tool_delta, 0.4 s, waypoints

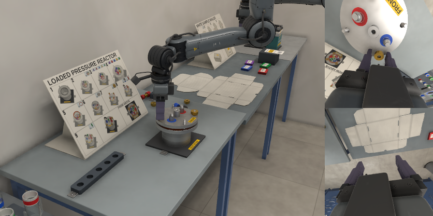R 401 411 1703, 0 100 0, 46 0 89, 94. L -2 561 1133, -1 100 0, 1 0 -100, 40. Base. Camera 1510, 0 43 90, 100 -1 0

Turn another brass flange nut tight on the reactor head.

R500500500 L499500500500500500460 B500500500
